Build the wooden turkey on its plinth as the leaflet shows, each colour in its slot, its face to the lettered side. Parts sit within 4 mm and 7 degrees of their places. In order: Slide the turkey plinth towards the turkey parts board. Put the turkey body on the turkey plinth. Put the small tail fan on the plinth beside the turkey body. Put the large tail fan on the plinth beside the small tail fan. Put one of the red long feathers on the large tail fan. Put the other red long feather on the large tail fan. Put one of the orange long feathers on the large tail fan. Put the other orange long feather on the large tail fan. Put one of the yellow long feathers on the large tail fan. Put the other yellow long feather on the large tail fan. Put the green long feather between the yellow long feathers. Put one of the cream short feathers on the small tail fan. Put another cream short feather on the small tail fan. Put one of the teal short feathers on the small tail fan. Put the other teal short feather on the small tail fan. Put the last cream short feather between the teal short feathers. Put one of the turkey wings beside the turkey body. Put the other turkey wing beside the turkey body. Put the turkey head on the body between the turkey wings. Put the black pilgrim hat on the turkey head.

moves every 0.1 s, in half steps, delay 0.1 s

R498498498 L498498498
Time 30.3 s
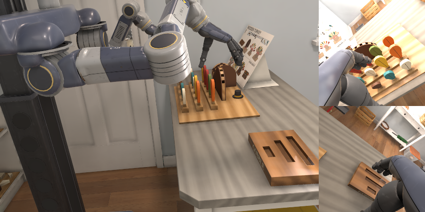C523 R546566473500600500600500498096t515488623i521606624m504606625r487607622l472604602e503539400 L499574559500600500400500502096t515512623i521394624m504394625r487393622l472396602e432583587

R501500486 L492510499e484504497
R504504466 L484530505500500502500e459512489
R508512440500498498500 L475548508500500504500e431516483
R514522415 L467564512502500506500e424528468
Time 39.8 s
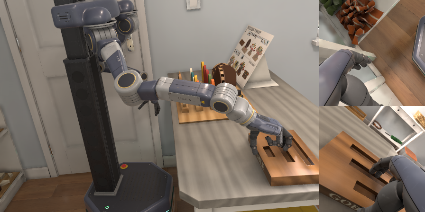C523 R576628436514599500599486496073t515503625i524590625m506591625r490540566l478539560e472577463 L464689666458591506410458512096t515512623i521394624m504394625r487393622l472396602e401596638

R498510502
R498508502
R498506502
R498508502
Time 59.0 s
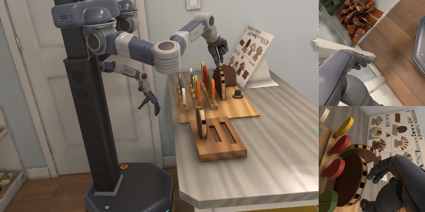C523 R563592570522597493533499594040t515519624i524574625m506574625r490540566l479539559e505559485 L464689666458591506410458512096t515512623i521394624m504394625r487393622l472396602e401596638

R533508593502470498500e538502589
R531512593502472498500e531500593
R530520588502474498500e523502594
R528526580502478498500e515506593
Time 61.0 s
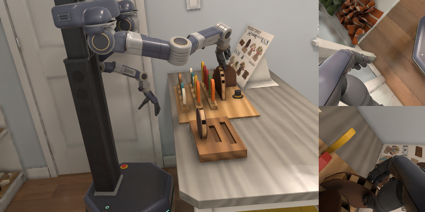C523 R576609606524597504496497600018t515528625i524562626m506562626r490540566l479539559e515564523 L464689666458591506410458512096t515512623i521394624m504394625r487393622l472396602e401596638

Rt500509498i499497499m500497498r500500499l500500499
Rt501517494i499494497m499493496r500500497l501500497
R498496498t502521493i499491497m499491496
R498476498500502500500i499491497m499491496r500500497l501501497
R498452498500506500500i498489497m500490496r500500497
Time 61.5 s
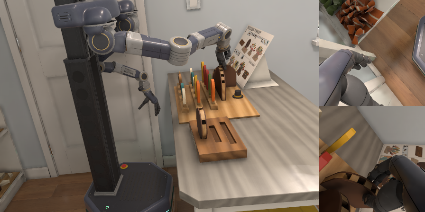C523 R576608606524597503496497600016t516531624i524561625m506561625r490540564l479539557e515564523 L464689666458591506410458512096t515512623i521394624m504394625r487393622l472396602e401596638

R496430498500510500500l501501498
R494414496500516500500r500500497l500500498e507454484
R494402494500520500500e507446484
R493396487500522500500r500501497l500500498e505440482
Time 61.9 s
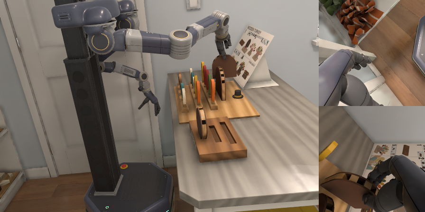C523 R576592605524597501506497600015t516530624i523561626m507561625r490540560l479540554e516557521 L464689666458591506410458512096t515512623i521394624m504394625r487393622l472396602e401596638

R487396479500524500500
R482402467498524498500
R474424448498524498500t501520493r500501498l500501499
R469450430500524500500e487468431
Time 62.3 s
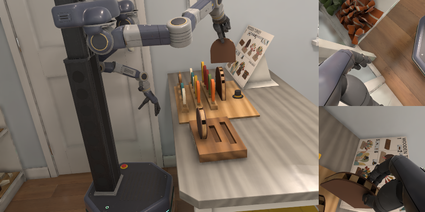C523 R573571600525597496524498597015t515530624i523561626m507561625r490541558l479540552e517544515 L464689666458591506410458512096t515512623i521394624m504394625r487393622l472396602e401596638

R466478413500526500500
R465500403498528500500
R467506401498528500500r500501499l500501499e466498415
R471502400498530500500e460498417
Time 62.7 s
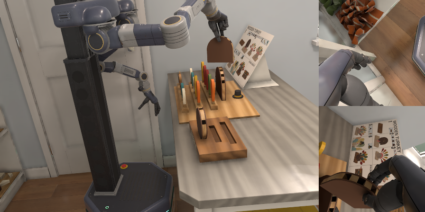C523 R566567580524597491543498590015t515530624i523561626m507561625r490542557l478541551e512541497 L464689666458591506410458512096t515512623i521394624m504394625r487393622l472396602e402595638

R473500398498530500500e455494423
R475496398498530500500e451494426
R477496398498530502500e451498434
R479496398498530500500e448498440
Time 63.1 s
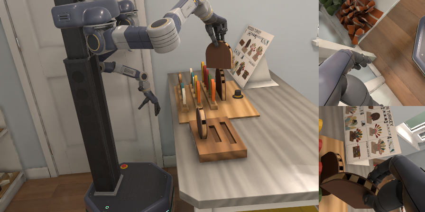C523 R561567557522596485563498578015t515530624i523561626m507561625r490543556l478542551e502540479 L464689666458591506410458512096t515512623i521394624m504394625r487393622l472396602e401596638

R479500398498530500500e444502442
R477502398498530500500e440500446
R475508398498530500500e437506449
R475512400498530500500e435510453
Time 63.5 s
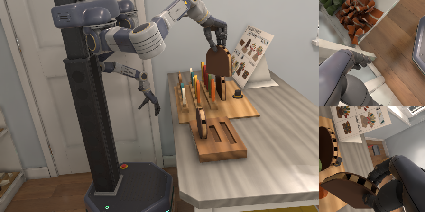C523 R556568534518596479579498561015t515530624i523561626m507561625r490543556l478542551e489540466 L464689666458591506410458512096t515512623i521394624m504394625r487393622l472396602e401596638

R475518402498530500500e435512459
R475526404498528500500e432518463
R475528404498528500500e430518465
R473532406500528500500e432522475
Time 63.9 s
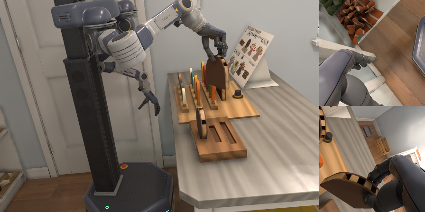C523 R550573512514596475591498542015t515530624i523561626m507561625r490543556l478542551e474544457 L464689666458591506410458512096t515512623i521394624m504394625r487393622l472396602e401596638

R475536408498526500500e428526475
R474542410498526500500e433530483
R476544410498524500500e433532487
R476548414498524500500e434532491
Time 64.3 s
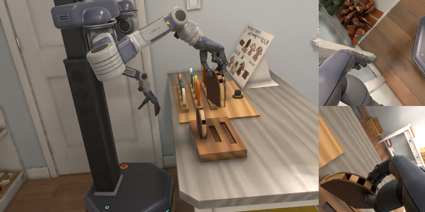C523 R545582491508596472597498523015t515530624i523561626m507561625r490543556l478542551e458550451 L464689666458591506410458512096t515512623i521394624m504394625r487393622l472396602e401596638

R478558422498522500500e444536498
R483562435498518500500e452538501
R489554459498514500500e468532502
R493542483e488524505
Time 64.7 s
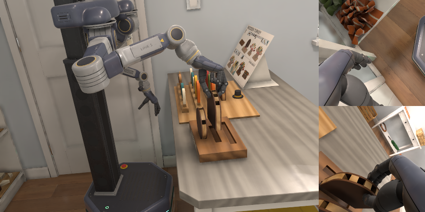C523 R540595475504595471600498508015t515530624i523561626m507561625r490543556l478542551e445558451 L464689666458591506410458512096t515512623i521394624m504394625r487393622l472396602e402596638

R498522498500504500500e494514502
hold
hold
hold
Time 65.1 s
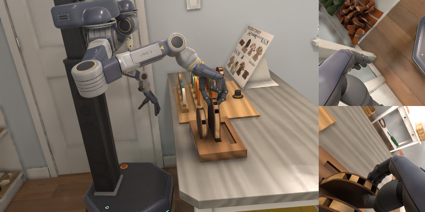C523 R540600474503596471600498505015t515530624i523561626m507561625r490543556l478542551e444561452 L464689666458591506410458512096t515512623i521394624m504394625r487393622l472396602e402596638

hold
hold
hold
R498496504
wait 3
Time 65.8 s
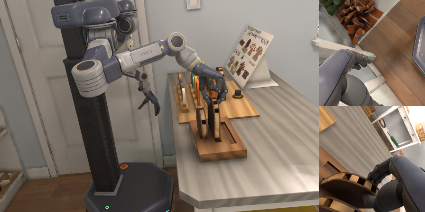C523 R540599474503596471600498505015t515530624i523561626m507561625r490543556l478542551e444561451 L464689666458591506410458512096t515512623i521394624m504394625r487393622l472396602e401596638

R498500500498498498500
R498504500498498494500
R496508500501498492500
R496508500500498494500
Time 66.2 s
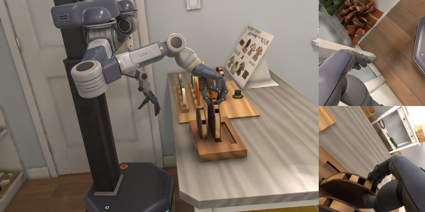C523 R540600474505595470600496506015t515530624i523561626m507561625r490543556l478542551e443562452 L464689666458591506410458512096t515512623i521394624m504394625r487393622l472396602e401596638

R498506500
R498508502
R498508502
R500506504t502519494i499489496
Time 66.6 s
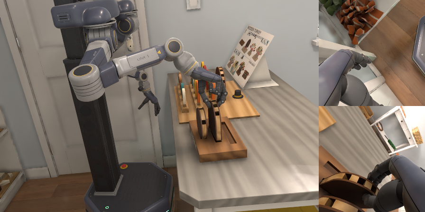C523 R540602474508595470600494507015t515530624i523561626m507561625r490543556l478542551e440565452 L464689666458591506410458512096t515512623i521394624m504394625r487393622l472396602e401596638

R500504502502500500500
R498504498504500500500
R498504494506500498500
R498504494508500499500
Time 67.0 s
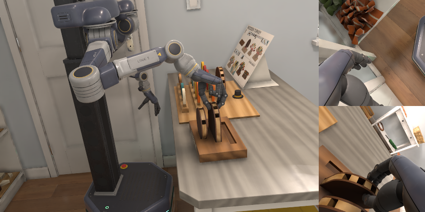C523 R540604474508596472600494507015t516530624i524560625m507561625r490543556l478542551e440566453 L464689666458591506410458512096t515512623i521394624m504394625r487393622l472396602e401596638

R498504496506500500500
R500506498
hold
R498502502
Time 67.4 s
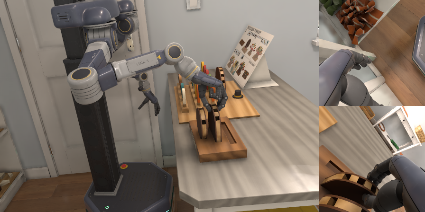C523 R540605472508597475600494506015t515530624i524560625m507561625r490543556l478542551e439567453 L464689666458591506410458512096t515512623i521394624m504394625r487393622l472396602e401596638

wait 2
R498504502t501510497i499495498m499495498
Rt501500500i500499500m500499500
Rt500499500i500501500m500501500
R498502502t500498500i500503500m500503500
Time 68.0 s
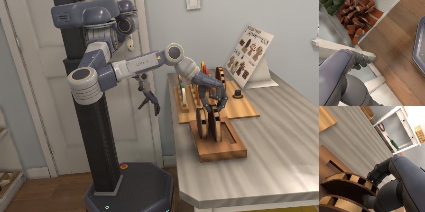C523 R540606473508597475600493506018t515528624i524561626m506561626r490543556l478542551e438567453 L464689666458591506410458512096t515512623i521394624m504394625r487393622l472396602e402596638

R500496500t500497500i500504500m500504500
R500488500t500493500i500509500m500509500r500499502l500499501
R498472502t500492500i500511500m500511500r500497503l501497503e504480494
R498458506r500498506l500499504e503470490
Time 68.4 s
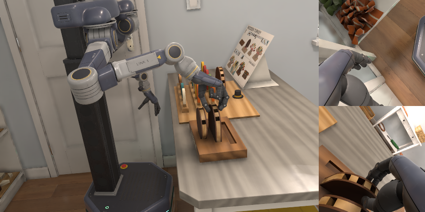C523 R540604473508597476600494506030t515523624i524568626m507569626r490542557l478541551e439567453 L464689666458591506410458512096t515512623i521394624m504394625r487393622l472396602e401596638

R501448520502500500500r500499504l501499503
R507442539504500500500r500500503l501499506
R513448563504500500500r500500502
R520460586504502502500r500500502e574472499
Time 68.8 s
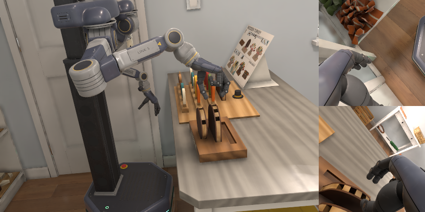C523 R541593478508597477600493506040t515519624i524575626m506575626r490540562l479539557e442561451 L464689666458591506410458512096t515512623i521394624m504394625r487393622l472396602e401596638

R523472596506502502500r500500502e582474504
R523482598506502500500r500500502e583482512
R523492600506502500500r500500502e591488523
R523498602508502501500i499500500e590490529
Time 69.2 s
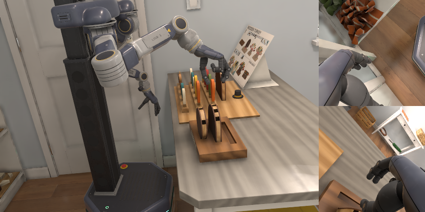C523 R546588500507598481600494504041t515519624i524575626m506575626r490540565l479539559e460556453 L464689666458591506410458512096t515512623i521394624m504394625r487393622l472396602e401596638

R523500600508502501500
R523502600508500501500
R525502600508500501500
R523500600508502501500e580492556
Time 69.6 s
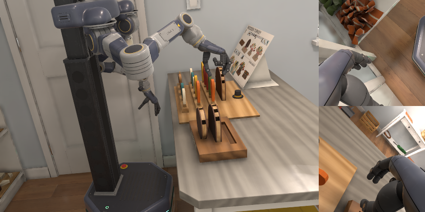C523 R552588522506599487600495503041t515519624i523575626m506575626r490540566l479539559e480555460 L464689666458591506410458512096t515512623i521394624m504394625r487393622l472396602e401596638

R523498600508502501500e576490562
R523498600506502500500e573494569
R523502600506502500500e567496573
R523502600508500501500e559498576
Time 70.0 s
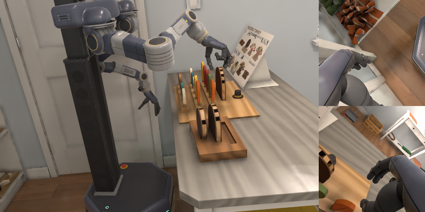C523 R558588544504600492600496501041t515519624i523575626m506575626r490540566l479539559e497553474 L464689666458591506410458512096t515512623i521394624m504394625r487393622l472396602e401596638

R523506598508500501500e551500576
R521512596506502500500
R521518594506502500500
R520524588506500500500
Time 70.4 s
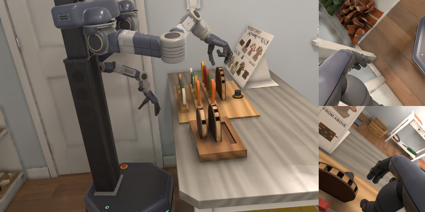C523 R563591566503600497600497500041t515519624i523575626m506575626r490540566l479539559e509553492 L464689666458591506410458512096t515512623i521394624m504394625r487393622l472396602e401596638

R513526563504500498500e518510555
R507522539e508506529
R503512516502500498500e503506514
Re500504502
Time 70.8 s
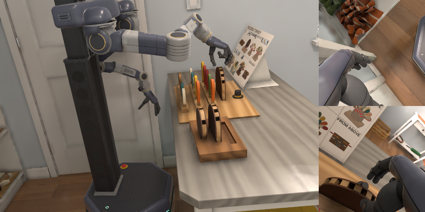C523 R567596579503600499600497500041t515519624i523575626m506575626r490540566l479539559e514555504 L464689666458591506410458512096t515512623i521394624m504394625r487393622l472396602e401596638

hold
hold
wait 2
R496500496
hold
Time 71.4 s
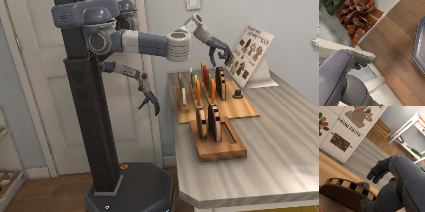C523 R567596579503600500600497500041t515519624i523575626m506575626r490540566l479539559e514556505 L464689666458591506410458512096t515512623i521394624m504394625r487393622l472396602e401596638

hold
hold
R498512498500502500500t500504500i500496500m500495500
R500526498t500505500i500495500m500494500
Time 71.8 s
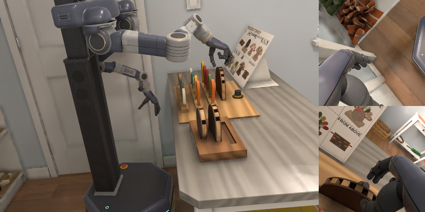C523 R567596579503600500600497500041t515519624i523575626m506575626r490540566l479539559e514556504 L464689666458591506410458512096t515512623i521394624m504394625r487393622l472396602e401596638

R500534500t500505500i500495500m500494500
R498534500t500504500i500495500m500494500
R498524500t500504500i500495500m500494500
R498514498t500504500i500494500m500494500
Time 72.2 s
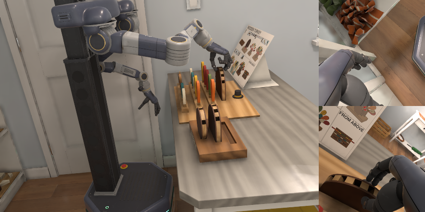C523 R567603579503600500600497499029t515524624i523569626m506568626r490540566l479539559e513560504 L464689666458591506410458512096t515512623i521394624m504394625r487393622l472396602e401596638

Rt500504500i500494500m500494500
R498500498t500505500i500494500m500494500
Rt499500500i500494500m500499500
Ri500494500m500500499
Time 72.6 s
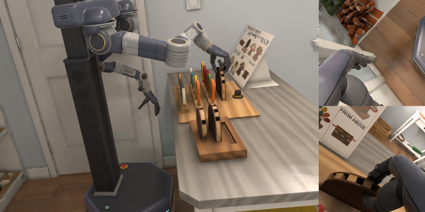C523 R567605579503600500600497499018t515528625i523561626m507561626r490540566l479539559e513561504 L464689666458591506410458512096t515512623i521394624m504394625r487393622l472396602e401596638

Rt500510497i500496498m500494497
R496496498t502520494i499494497m499490496r500500497l500501498e502492500
R496482496t503527491i498491495m499488495l501500497e502484496
R499462490t502525492i498490496r500500497l501500497
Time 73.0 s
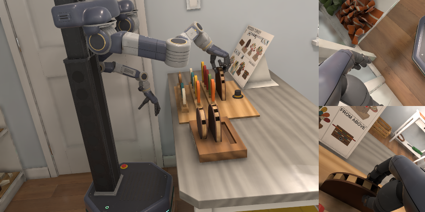C523 R567605579503600500600497499016t515528624i524560625m507559625r490540565l479539559e513560504 L464689666458591506410458512096t515512623i521394624m504394625r487393622l472396602e401596638

R496448468i498489496r500500497l501500497
R494444441t502523492r500500497
R492448419500498500500r500500497l500500498e477482434
R491458407r500500497l500500498e467482423
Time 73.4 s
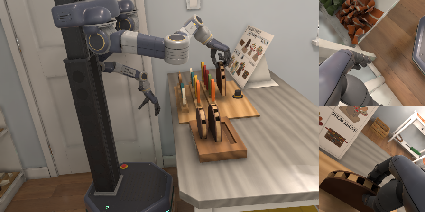C523 R566596572504600500600496499015t516529624i524560625m506559625r491540561l479539555e511556498 L464689666458591506410458512096t515512623i521394624m504394625r487393622l472396602e401596638

R489466401498498500500e459490423
R489472399r499501498l500501498e451494422
R489476399e445496424
R487482399e441502430
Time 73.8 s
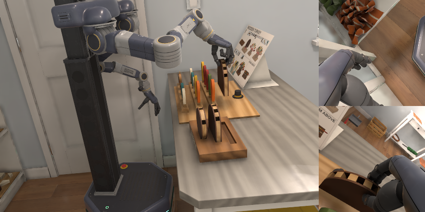C523 R564588550504600499600496500015t516530624i524560625m506560625r490540558l479540553e502554481 L464689666458591506410458512096t515512623i521394624m504394625r487393622l472396602e401596638

R487488399498498500500r500501499l500501499e437506435
R485492399e432508441
R483500399e430510447
R481506400498498502500m499488494r500502499l500501499
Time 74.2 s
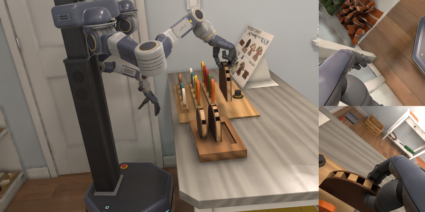C523 R562586528504600498600496501015t516530624i524560625m506560625r490541557l478541551e488555466 L464689666458591506410458512096t515512623i521394624m504394625r487393622l472396602e401596638

R479510400
R479512400e422518464
R481514400498498500500e424518470
R481514400e431518479
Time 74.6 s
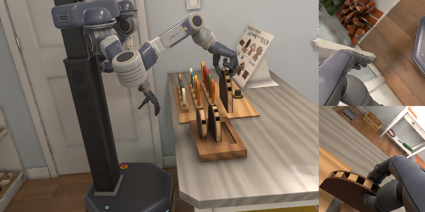C523 R558588505503600498600497503015t516530624i524560625m506559625r490543556l478542551e471559457 L464689666458591506410458512096t515512623i521394624m504394625r487393622l472396602e401596638

R481514400e433518483
R481514404498500498500e437516487
R482514416e448512492
R485512435
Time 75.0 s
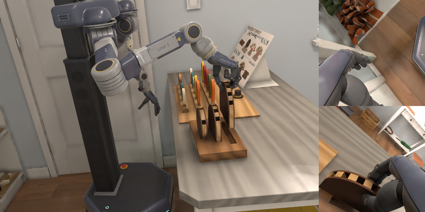C523 R554592483504600496600496504015t516530624i524560625m506559625r490543556l478542550e456563453 L464689666458591506410458512096t515512623i521394624m504394625r487393622l472396602e401596638

R491512463
R497514488
R498508500
hold
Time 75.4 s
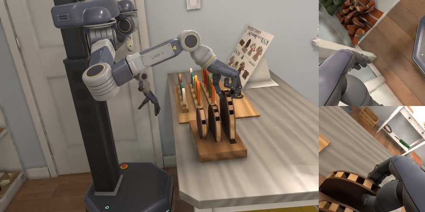C523 R552596474504600496600496504015t516529624i524560625m506559625r490543556l478542550e451566453 L464689666458591506410458512096t515512623i521394624m504394625r487393622l472396602e402596638

hold
hold
hold
hold
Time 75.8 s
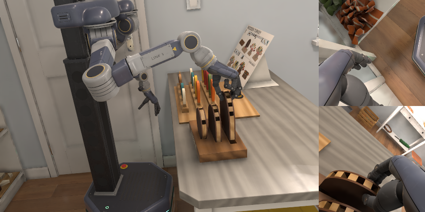C523 R552596474504600496600496504015t516529624i524560625m506559625r490543556l478542550e451566453 L464689666458591506410458512096t515512623i521394624m504394625r487393622l472396602e402596638

R498496504
hold
hold
hold
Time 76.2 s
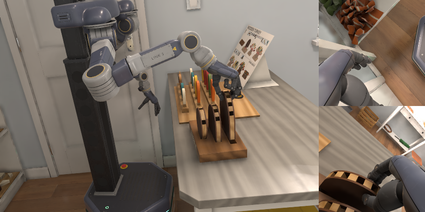C523 R552596474504600496600496503015t516529624i524560625m506559625r490543556l478542550e451566453 L464689666458591506410458512096t515512623i521394624m504394625r487393622l472396602e402596638

R498498502498498500500
R500500504496494502500
R500502504494492502500
R498504502496494502500t501523492
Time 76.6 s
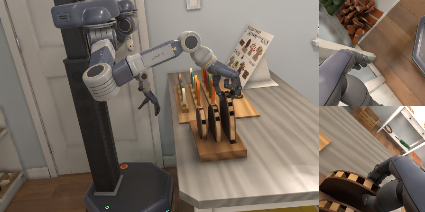C523 R552596474504600495600497506015t516529624i524560625m506559625r490543556l478542550e451566453 L464689666458591506410458512096t515512623i521394624m504394625r487393622l472396602e402596638

R498504502498496500500
R498506502498498500500
R498506504
R498506506
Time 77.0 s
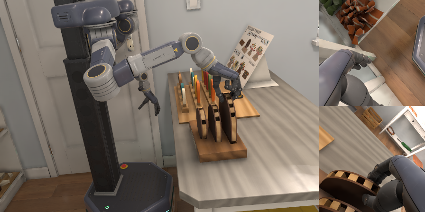C523 R552598474503600492600498509015t516529624i524560625m506559625r490543556l478542550e452566453 L464689666458591506410458512096t515512623i521394624m504394625r487393622l472396602e402596638

R498506504
R498504500502500500500
R498504496506500500500
R498504494506500498500
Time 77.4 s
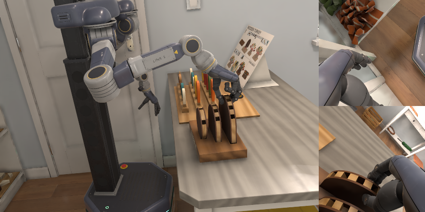C523 R552600474503600493600498509015t516529624i524560625m506559625r490543556l478542550e451567454 L464689666458591506410458512096t515512623i521394624m504394625r487393622l472396602e402596638

R498504496504500498500
R498506498
R498504500
hold
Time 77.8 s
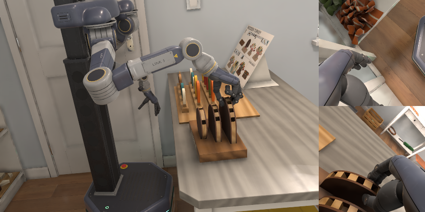C523 R552602473503600496600497509015t516529624i524560625m506559625r490543556l478542550e451569454 L464689666458591506410458512096t515512623i521394624m504394625r487393622l472396602e402596638

hold
R498502502t500512497i499494498m500494497
Rt501500500i500499500m500499500
Rt500498500i500502500m500501500
R498500502t500498500i500503500m500503500
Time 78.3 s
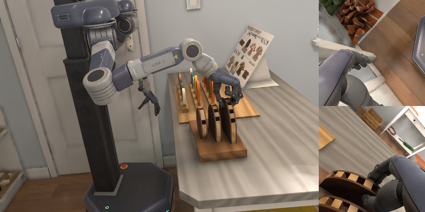C523 R552602473504600496600497509018t516528625i524561625m506560625r490543556l478542550e450569454 L464689666458591506410458512096t515512623i521394624m504394625r487393622l472396602e402596638

R498496502t500497500i500504500m500504500
R498486502t500494500i500508500m500509500r500499502l500499501
R498468502t500496500r500497503l501498505e503476492
R498454502t500499500r500498506l500499504
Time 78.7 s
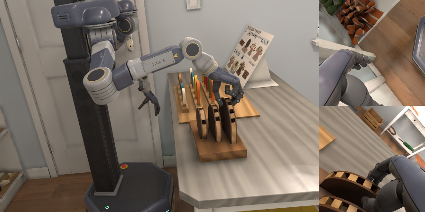C523 R552601473503600496600497509029t515523625i524567625m506567625r490542557l478541551e451569454 L464689666458591506410458512096t515512623i521394624m504394625r487393622l472396602e402596638

R498458504r500499504l501498504
R498472506l501499504
R498486504498500500500r500500502l501499504
Rr500500502
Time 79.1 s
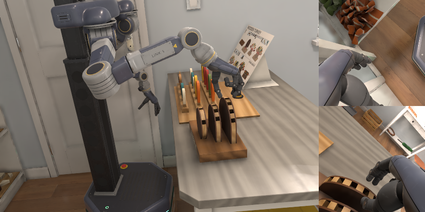C523 R552593474503600496600497509032t515523625i524570625m506570625r490540562l479539557e452564453 L464689666458591506410458512096t515512623i521394624m504394625r487393622l472396602e401596638

Rr500500502
Rr500500502l500500501
hold
R498498502t499496500i499506501m500496498
Rt499486501i497517502m499483486r500500501
Rt500474501i496526501m499477470
